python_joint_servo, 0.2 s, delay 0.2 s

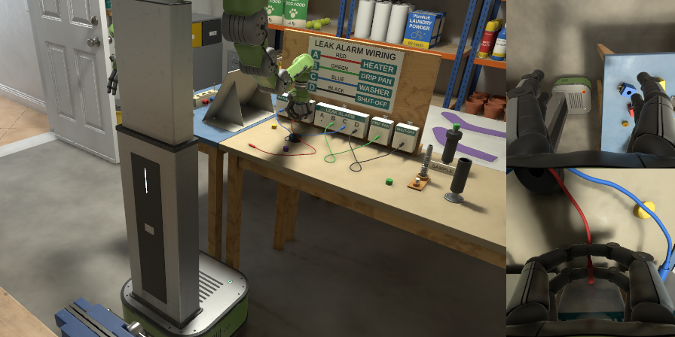R joints -9 39 3 54 139 120 59, 627 -111 50, 0 0 -100, 2 100 0, 0, tips 18 -7 131, 18 5 130, -18 10 129, -18 -11 129. L joints 69 -16 77 48 127 139 -125, 234 589 129, 0 0 -100, 100 -7 0, 126, tips 18 74 147, 18 -74 147, -18 -74 147, -18 74 147. Torso joints 765. Base. Camera -1019 -1008 746, 73 50 -46, 58 -81 5
right.servo_j([-0.153, 0.685, 0.057, 0.947, 2.434, 2.090, 1.028])
right.gripper.move(0.000)
right.move_thumb(0.018, -0.007, 0.131)
right.move_index(0.018, 0.005, 0.130)
right.move_middle(-0.018, 0.010, 0.129)
right.move_ring(-0.018, -0.011, 0.129)
left.servo_j([1.196, -0.281, 1.340, 0.833, 2.217, 2.420, -2.185])
left.gripper.move(0.126)
left.move_thumb(0.018, 0.074, 0.147)
left.move_index(0.018, -0.074, 0.147)
left.move_middle(-0.018, -0.074, 0.147)
left.move_ring(-0.018, 0.074, 0.147)
torso.move(0.765)
base.move(0.000, 0.000, 0.000)

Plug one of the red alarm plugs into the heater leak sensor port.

right.servo_j([-0.149, 0.761, 0.018, 0.868, 2.472, 2.018, 1.062])
right.move_thumb(0.019, 0.009, 0.117)
right.move_index(0.018, -0.021, 0.109)
right.move_middle(-0.018, -0.014, 0.112)
right.move_ring(-0.018, 0.012, 0.112)
left.servo_j([1.191, -0.276, 1.336, 0.831, 2.216, 2.419, -2.180])
